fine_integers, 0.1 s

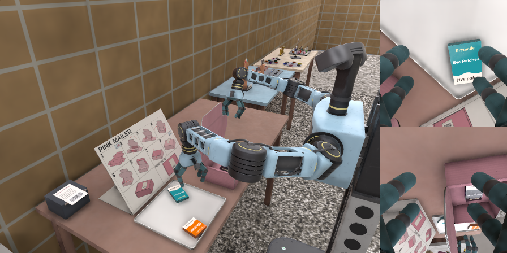R 527 -218 184, 0 40 -92, -99 13 6, 53, tips 19 -35 131, 19 35 131, -19 34 131, -19 -35 131. L 505 285 113, -1 -1 -100, 68 73 -1, 67, tips 19 41 131, 19 -42 131, -19 -41 131, -19 41 131. Base. Camera 90 1034 789, 43 -78 -46, -88 -48 -2
52717,-21773,18363,-18533,21470,4479,5334,1868,-3466,13133,1857,3488,13068,-1857,3438,13054,-1857,-3498,13094,50541,28546,11299,-11448,-29152,181,6693,1859,4148,13079,1857,-4165,13107,-1857,-4139,13114,-1857,4119,13107,0,0,0

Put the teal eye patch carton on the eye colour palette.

52762,-21807,18328,-18533,21465,4506,5381,1867,-3481,13135,1857,3522,13071,-1857,3465,13057,-1857,-3450,13117,55522,29016,7825,-9142,-29977,-50,6681,1859,4194,13077,1857,-4170,13103,-1857,-4145,13110,-1857,4229,13105,-1,-1,0
